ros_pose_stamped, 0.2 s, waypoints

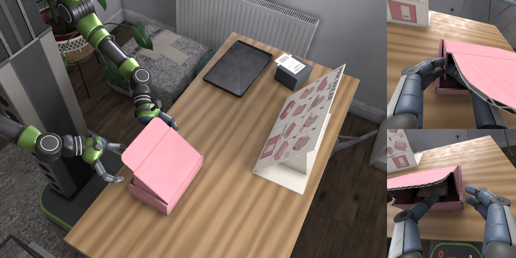R 373 -104 932, 86 12 -49, 6 -99 -13, 52, tips 0 -35 145, 12 34 147, -12 34 146. L 423 89 909, 86 -15 -49, -10 -99 13, 0, tips 0 -3 141, 12 -19 145, -12 -19 145. Base. Camera 815 -491 1900, -27 53 -80, 87 50 3
right_pose: {position: {x: 0.3726, y: -0.1038, z: 0.9320}, orientation: {x: -0.864, y: 0.004, z: -0.498, w: 0.071}}
right_gripper: {position: 0.0518}
right_thumb: {thumb_x: 0.0000, thumb_y: -0.0347, thumb_z: 0.1452}
right_index: {index_x: 0.0115, index_y: 0.0340, index_z: 0.1469}
right_middle: {middle_x: -0.0115, middle_y: 0.0343, middle_z: 0.1464}
left_pose: {position: {x: 0.4233, y: 0.0892, z: 0.9086}, orientation: {x: 0.862, y: -0.009, z: 0.501, w: 0.081}}
left_gripper: {position: 0.0000}
left_thumb: {thumb_x: 0.0000, thumb_y: -0.0035, thumb_z: 0.1410}
left_index: {index_x: 0.0115, index_y: -0.0187, index_z: 0.1450}
left_middle: {middle_x: -0.0115, middle_y: -0.0185, middle_z: 0.1453}
base: {forward: 0.0000, left: 0.0000, turn_left: 0.000}

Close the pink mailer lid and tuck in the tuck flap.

right_pose: {position: {x: 0.3414, y: -0.1114, z: 0.9540}, orientation: {x: -0.886, y: 0.025, z: -0.454, w: 0.091}}
right_gripper: {position: 0.0517}
right_thumb: {thumb_x: 0.0000, thumb_y: -0.0344, thumb_z: 0.1452}
right_index: {index_x: 0.0115, index_y: 0.0336, index_z: 0.1470}
right_middle: {middle_x: -0.0115, middle_y: 0.0345, middle_z: 0.1468}
left_pose: {position: {x: 0.4231, y: 0.0884, z: 0.9071}, orientation: {x: 0.863, y: -0.010, z: 0.498, w: 0.083}}
left_thumb: {thumb_x: 0.0000, thumb_y: -0.0178, thumb_z: 0.1315}
left_index: {index_x: 0.0115, index_y: -0.0067, index_z: 0.1420}
left_middle: {middle_x: -0.0115, middle_y: -0.0054, middle_z: 0.1404}
